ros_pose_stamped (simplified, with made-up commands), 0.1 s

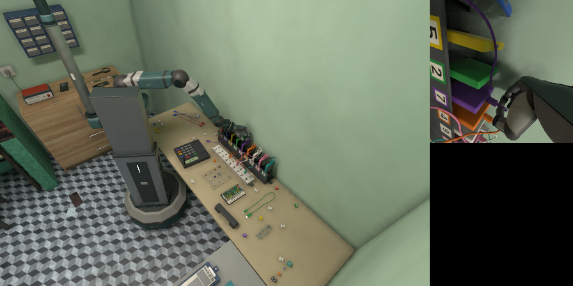R -112 -739 194, -69 -54 -49, 63 -78 -3, 0, tips 18 37 106, 20 51 108, 6 43 73. Base. Camera -1115 -422 1249, 68 -7 -73, -8 -100 1
pose: {position: {x: -0.1119, y: -0.7388, z: 0.1944}, orientation: {x: 0.810, y: 0.294, z: -0.483, w: 0.155}}
gripper: {position: 0.0000}
thumb: {thumb_x: 0.0177, thumb_y: 0.0374, thumb_z: 0.1058}
index: {index_x: 0.0198, index_y: 0.0509, index_z: 0.1080}
middle: {middle_x: 0.0059, middle_y: 0.0432, middle_z: 0.0734}
base: {forward: 0.0000, left: 0.0000, turn_left: 0.000}

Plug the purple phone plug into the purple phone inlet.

pose: {position: {x: -0.1117, y: -0.7387, z: 0.1945}, orientation: {x: 0.810, y: 0.294, z: -0.483, w: 0.155}}
gripper: {position: 0.0002}
thumb: {thumb_x: 0.0196, thumb_y: 0.0544, thumb_z: 0.0958}
index: {index_x: 0.0228, index_y: 0.0349, index_z: 0.0960}
middle: {middle_x: 0.0059, middle_y: 0.0432, middle_z: 0.0704}
base: {forward: 0.0001, left: 0.0000, turn_left: 0.000}
